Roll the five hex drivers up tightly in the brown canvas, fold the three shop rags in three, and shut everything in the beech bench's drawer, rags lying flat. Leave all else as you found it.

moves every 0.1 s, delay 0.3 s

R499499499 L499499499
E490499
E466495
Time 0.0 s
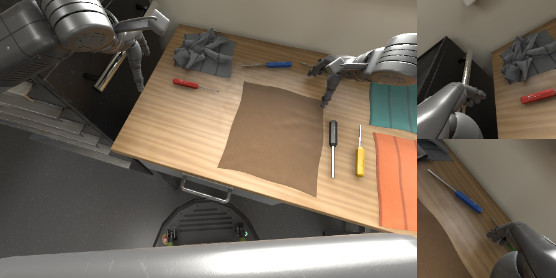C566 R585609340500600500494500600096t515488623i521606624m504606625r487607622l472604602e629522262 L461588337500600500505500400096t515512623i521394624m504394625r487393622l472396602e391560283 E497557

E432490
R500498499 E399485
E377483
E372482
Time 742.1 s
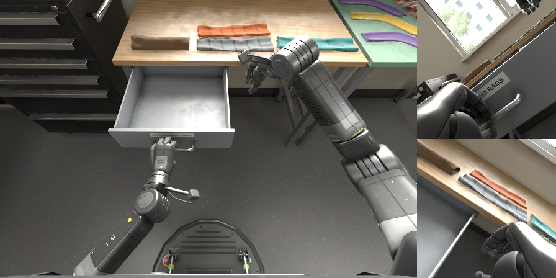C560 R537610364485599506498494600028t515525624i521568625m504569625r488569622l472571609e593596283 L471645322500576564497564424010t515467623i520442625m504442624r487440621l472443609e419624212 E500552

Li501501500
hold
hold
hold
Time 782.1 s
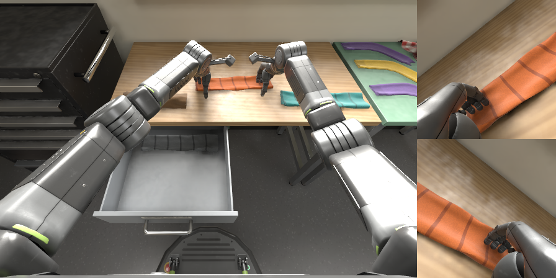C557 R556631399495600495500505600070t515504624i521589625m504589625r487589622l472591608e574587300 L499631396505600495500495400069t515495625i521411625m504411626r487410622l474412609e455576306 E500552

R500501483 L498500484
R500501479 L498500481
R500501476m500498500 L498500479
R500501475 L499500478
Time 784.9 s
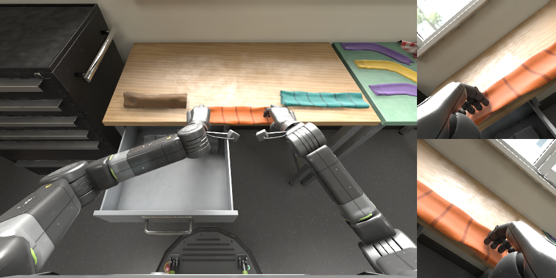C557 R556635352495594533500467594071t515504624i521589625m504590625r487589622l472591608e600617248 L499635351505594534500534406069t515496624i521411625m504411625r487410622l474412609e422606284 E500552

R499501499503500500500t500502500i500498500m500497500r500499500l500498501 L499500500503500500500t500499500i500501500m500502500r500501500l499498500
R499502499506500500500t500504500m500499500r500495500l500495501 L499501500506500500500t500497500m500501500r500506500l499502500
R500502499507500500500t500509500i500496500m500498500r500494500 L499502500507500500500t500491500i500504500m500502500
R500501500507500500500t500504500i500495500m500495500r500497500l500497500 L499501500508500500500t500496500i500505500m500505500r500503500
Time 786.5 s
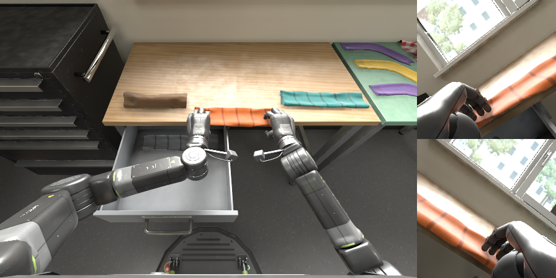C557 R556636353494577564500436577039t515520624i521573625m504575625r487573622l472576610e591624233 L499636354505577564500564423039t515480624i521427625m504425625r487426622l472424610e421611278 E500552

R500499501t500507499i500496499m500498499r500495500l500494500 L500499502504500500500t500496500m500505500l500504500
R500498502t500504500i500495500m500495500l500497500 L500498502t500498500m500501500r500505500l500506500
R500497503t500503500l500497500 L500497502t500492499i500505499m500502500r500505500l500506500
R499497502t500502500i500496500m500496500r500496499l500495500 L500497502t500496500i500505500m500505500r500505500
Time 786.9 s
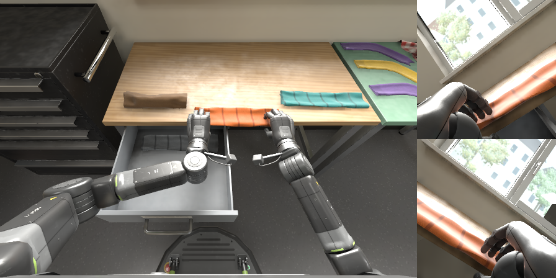C557 R556636354494571570500430571033t515523624i521570625m504572625r487569622l472571610e586626230 L499636355505571570500570429029t515476624i521432626m504430625r487431622l472429610e421612277 E500552

R499497501t500503500i500496500m500495500 L500497501t500497500i500504500
Rt500503500i500495500m500495500r500495500l501495500 L499497501t500498500i500504500m500505500r500504500l500503500
R500497500t500503500i500495500m500495500 L499497500t500497500i500504500m500505500
R500497499t500503501i500494500m500494500r500495500l500496500 L499497498t500497500i500505500m500505500r500504499l500505500
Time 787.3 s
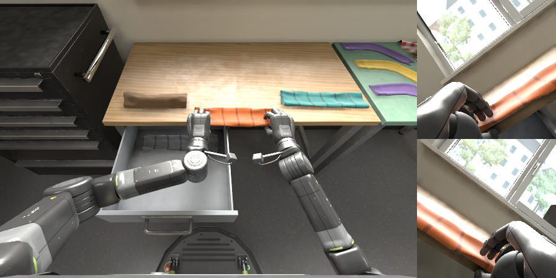C557 R556635355494571570500430571022t515528624i521564625m504566625r487564621l472565610e586626231 L499635356505571570500571429019t515470624i521437625m504436625r487437622l472435610e421612278 E500552

R500497498t500504501m500494500 L500497497t500497500m500505500
R499497497t499505500i500494500m500494500r500495500l500495500 L500497497t499496500i500505500m500505500r500505500l500505500
R499497497t499507499i500493499m500493499r500495500l500494500 L500496498i500505500m500505500r500505500l500506500
R500497497t500507499i500493499m500493499r500495500l500494500 L499497498t500496500i500506500m500506500r500505500l500506500
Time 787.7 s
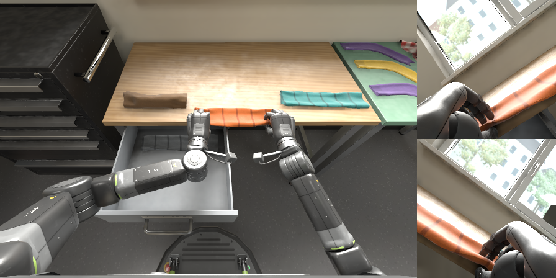C557 R556634355494571570500430571012t516532625i521558626m504560626r487558621l472560610e587626231 L499634355505571570500571429010t516467624i521442625m504441625r487442621l472440610e421611278 E500552

Ri499493499m500493499r500495500l500494499 Lt500496500i500506499m500506499r500506500l500506499
Rt500506500m500493499r500495500l500494499 Lt500495500i500507498m500506499r500505500l500506499
Ri499493498m500495499r500495500 Lt500494500i500507498m500507499r500505500l500504500
Rt501508498m500495498 Lt500495499i499503499m501503499
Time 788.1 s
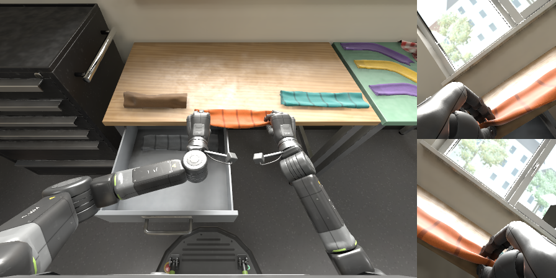C557 R556633354494571570500430571003t515536625i522554626m504555627r487552622l472553609e587626230 L499633355505571571500571429002t515464625i521446626m504447626r487448622l472447609e421611278 E500552

Rt502516495i499490497m501493497 Lt501487496i499507498m501505497
Rt502522492i499487495m501491496 Lt502480493i498511496m501507496
Rt502522492i499487495 Lt502478492i499513495m501509496
hold
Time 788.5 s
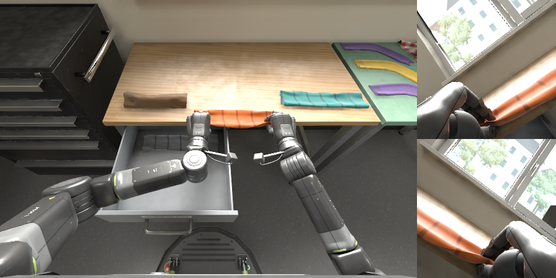C557 R556633354494571570500430571001t514537626i521552626m503554627r487549622l472549609e587626231 L499632355505571571500571429001t515464626i521448626m504448627r487451622l472451609e421611278 E500552

Rt502523492m501491496
R499500501 L500500500m500508496
R499499501 L500499500
R499497501i497487495 L500497500499500500500
R500494500499501500500 L499495500
R499491500498501499500 L499492500498500500500
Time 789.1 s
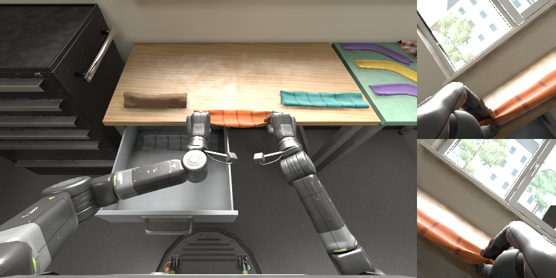C557 R556632354494571570500430571000t515537626i523550626m505553627r487548622l472549609e587626231 L499632355505571571500571429000t515463625i523448626m504449626r487452622l472451609e421611278 E500552

R499489500497500499500 L499490500496500500500
R498486500496500500500 L499488500495500500500
R498486500494500500500e518491515 L499487499494500500500e498493508
R498486499493500500500 L498486499493500500500e498492509
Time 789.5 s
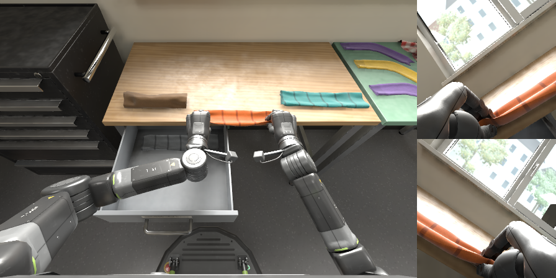C557 R556631354495572569501431572000t514537626i520551626m505553627r487547622l472549609e588625232 L499630354505572569500570428000t515463625i523448626m504450626r487453622l472451609e420611278 E500552

R498487499493500500500 L498487499493500500500e499493507
R498490498495500500500m500491496 L499490499495500500500e500495505
R498493498497500500500 L500493498497500500500i497512495
R499496499498500500500
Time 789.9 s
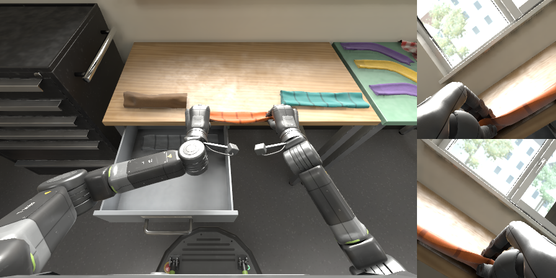C557 R556625354495578562501438578000t514537626i520551626m505553627r487547622l472549609e596621239 L498625354505578562500562422000t515463625i523449626m504450626r487453622l472451609e419608281 E500552

L499498499
hold
hold
hold
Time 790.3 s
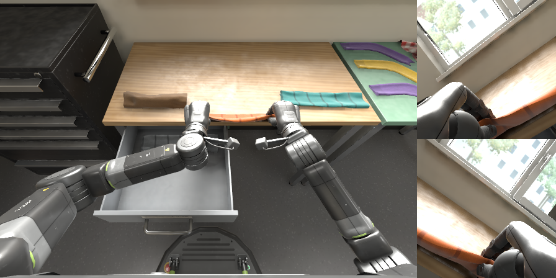C557 R555623353495581559501441581000t514537626i520551626m504552627r487547622l472549609e597620241 L498623353505581559500559419000t515463625i522448626m504450626r487453622l472451609e420607282 E500552

hold
R500499500 L500499500
R500499501 L500499501
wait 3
R497499497 L497499497499500499500
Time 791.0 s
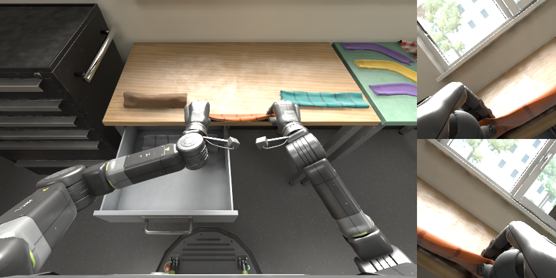C557 R555623354495581559501441581000t514537626i520551626m504552627r487547622l472549609e597620241 L498623354505581559500559419000t515463625i522448626m504450626r487453622l472451609e420607282 E500552

R494499494499500500500 L494498494
R490498489498500500500 L490498490498500500500
R486497486497499500500 L486497487497500500500
R483497484497499500500 L483497484497500500500
R482496483497500500500 L481497483497500500500
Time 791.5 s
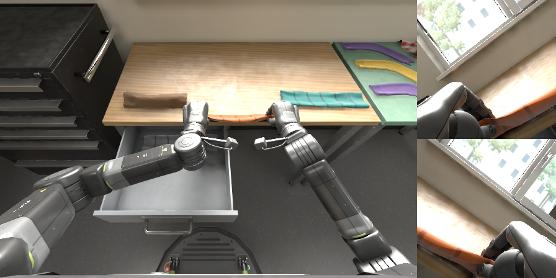C557 R553623351495582558501442582000t514537626i520551626m504552627r487547622l472549609e596621240 L496623351505582557500558418000t515463625i522448626m504450626r487453622l472451609e417607281 E500552

R479497484496500500500 L479498484496500500500e479494492
R475498486496500500500 L475498486496500500500
R471500489496500500500 L471500488496500500500
R468501490496500500500 L468501490496500500500
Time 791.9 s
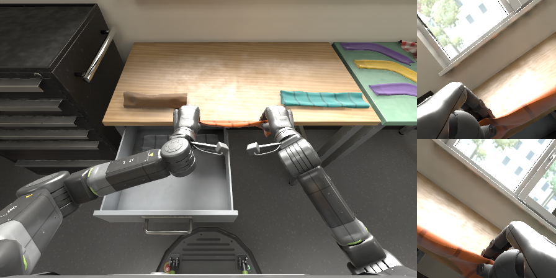C557 R546622345495584554500446584000t514537626i520551626m504552627r487547622l472549609e592623239 L489622345506584553500553415000t515463625i522448626m504450626r487453622l472451609e410606277 E500552

R467501490496500500500e476508507 L467501491496500500500
R468501490497500500500 L468501491497499500500
R468501491497500500500 L468502491497499500500e471482484
R468502492496499500500 L468502491496500500500
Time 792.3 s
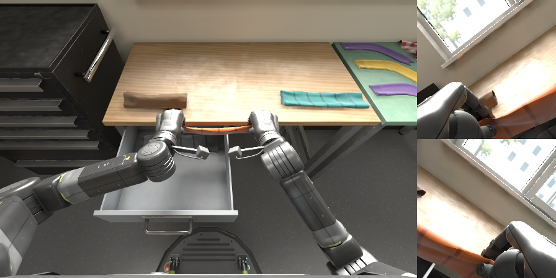C557 R533622340495587549500451587000t514537626i520551626m504552627r487547622l472549609e582627241 L476622340506587549500549413000t515463625i522448626m504450626r487453622l472451609e398601271 E500552

R468504494496499500500e483502513 L469504493496500500500
R470507495497500500500e489499516 L471507496497500500500
R473510498497500500500e494497519 L473510499497500500500
R475512500497500500500e498495522 L474512500497500500500
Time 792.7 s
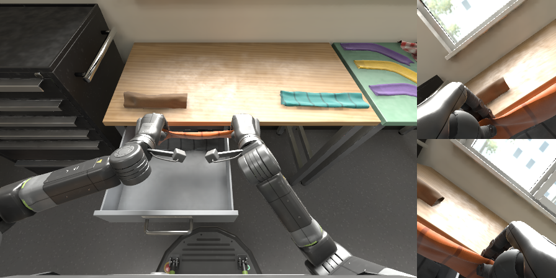C557 R519624336495589544500456590000t514537626i520551626m504552627r487547622l472549609e573629245 L462624336506590544501544410000t515463625i522448626m504450626r487453622l472451609e386594264 E500552

R476514502497500500500e497495521 L475513501497500500500
R476515502497500500500e489498513 L476514502497500500500
R479515501497500501500e485500505 L479515502497500500500
R482516501497500501500 L482516502497500501500
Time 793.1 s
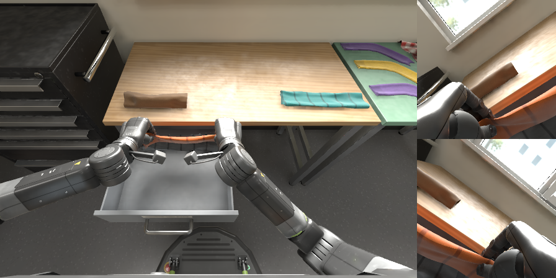C557 R509628336495591541500459591000t514537626i520551626m504552627r487547622l472549609e571628251 L452628336506591541500541409000t515463625i522448626m504450626r487453622l472451609e380589258 E500552

R489518502 L489518502
R494520502498499500500 L494520502499500500500
R498521502 L498521502499500500500
R499521503499500500500 L499521502498500500500
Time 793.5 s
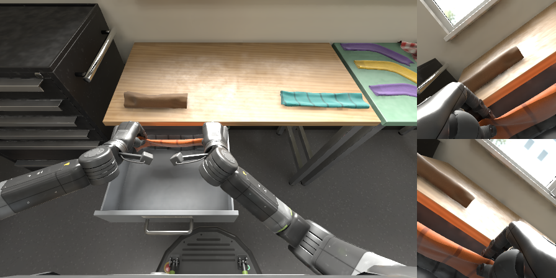C557 R500636337495593537500463593000t514537626i520551626m504552627r487547622l472549609e565628254 L443637337505593537500537407000t515463625i522448626m504450626r487453622l472451609e376585254 E500552

R500521502499500500500 L500521502
R500521502499500500500 L499521502499500500500
R500519501499500500500 L500519501
R500517501e501500500 L500517500499500500500
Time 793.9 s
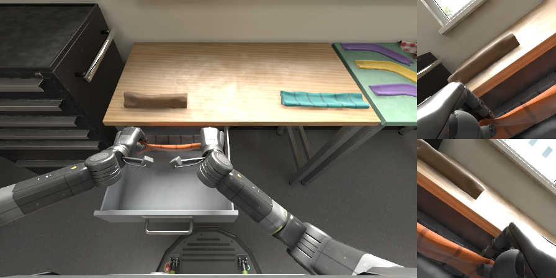C557 R499645338495593536500464593000t514537626i520551626m504552627r487547622l472549609e565628253 L442645338506594535500535406000t515463625i522448626m504450626r487453622l472451609e377587253 E500552

R500514500 L500513500
R501512499 L501511499
R501509496499500501500 L501509496
R501508494 L501508494499500500500e500501500
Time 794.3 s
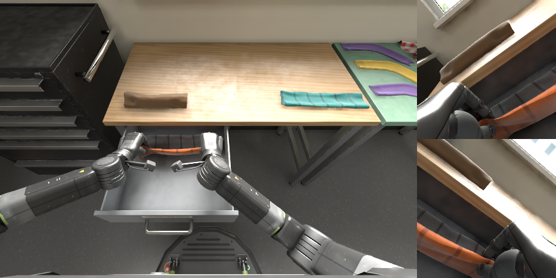C557 R499653338495594535499465594000t514537626i520551626m504552627r487547622l472549609e565628252 L442654338506594534500534406000t515463625i522448626m504450626r487453622l472451609e380591253 E500552

R501506493499500500500 L501506492e499499500
R501506491 L500505492499500501500
R501505491499500500500 L500505491
R501506490498500500500 L501506490498500500500
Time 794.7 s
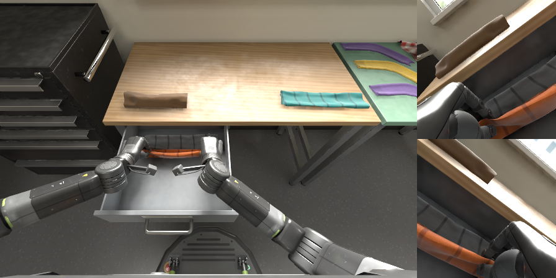C557 R499657336495594533500467594000t514537626i520551626m504552627r487547622l472549609e565629249 L442657336506594533500533406000t515463625i522448626m504450626r487453622l472451609e380592252 E500552

R500504491 L501505490
R500505491499500500500 L501504491
R501505491499500500500 L501504491499500500500
R501504491498500500500 L501504491
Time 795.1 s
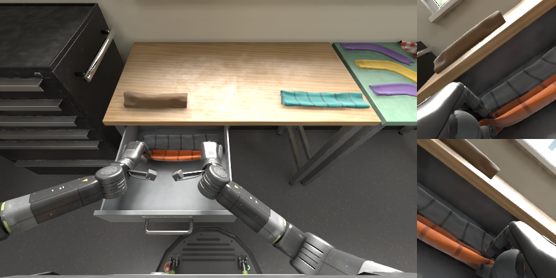C557 R499660332495595532500468595000t514537626i520551626m504552627r487547622l472549609e566629247 L442660332506595531500531405000t515463625i522448626m504450626r487453622l472451609e380592251 E500552

R501503491 L501504491498500500500
R500503491 L500503492
R500503492 L500502492
R501503493 L501502492
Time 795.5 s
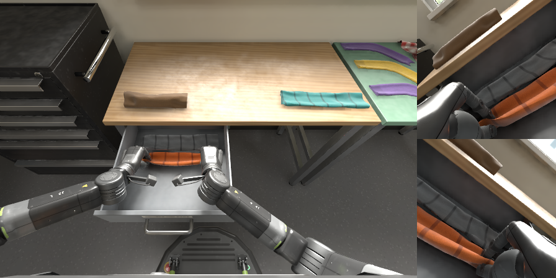C557 R499661329495595530500470595000t514537626i520551626m504552627r487547622l472549609e566630245 L442662328506595530500530405000t515463625i522448626m504450626r487453622l472451609e379593249 E500552

R501502493 L501502493
R501502493 L501502494
R501501495 L500501496
R501501498 L500501497
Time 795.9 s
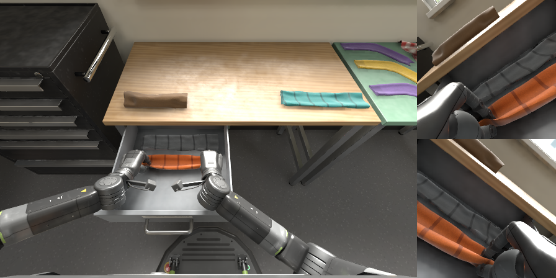C557 R499663325495595530500470595000t514537626i520551626m504552627r487547622l472549609e567630242 L442663325506595529500529404000t515463625i522448626m504450626r487453622l472451609e379593248 E500552

R500500499e502499503
Re501499503
hold
hold
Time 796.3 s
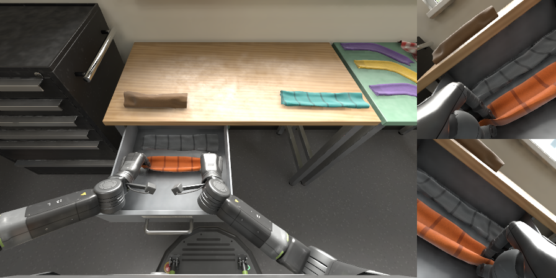C557 R499664323495595530500470595000t514537626i520551626m504552627r487547622l472549609e567630241 L442664323506595529500529404000t515463625i522448626m504450626r487453622l472451609e379593246 E500552

L501499500
R501500501
R502500501
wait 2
R501500500
hold
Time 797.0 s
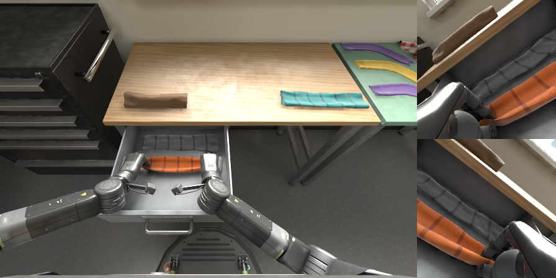C557 R499664324495595530500470595000t514537626i520551626m504552627r487547622l472549609e568630241 L442664323506595529500529404000t515463625i522448626m504450626r487453622l472451609e379593246 E500552

hold
R501500502 L501500502
R501500503 L501500503
R501500505 L501499505
R500500507 L500499507501500501500
R500500508 L500499508
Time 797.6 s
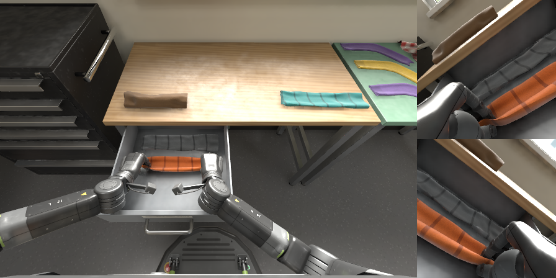C557 R499664324495595530500470595000t514537626i520551626m504552627r487547622l472549609e568630241 L442664324506595529500529404000t515463625i522448626m504450626r487453622l472451609e379593247 E500552

R500500507500500501500 L501500508
R501500507 L501500508
R501500507 L501499507
R501500506 L501499506
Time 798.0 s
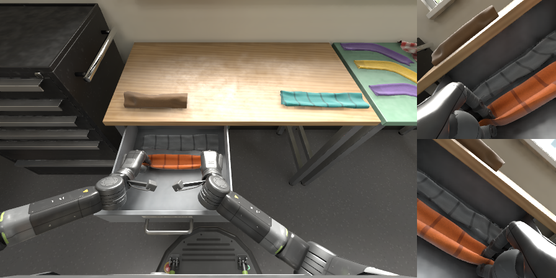C557 R499664327495595530500470595000t514537626i520551626m504552627r487547622l472549609e567630243 L442664326505595530500530405000t515463625i522448626m504450626r487453622l472451609e379594248 E500552

R501500504 L501499505501500501500
R501500502
L500500500500500500500
hold
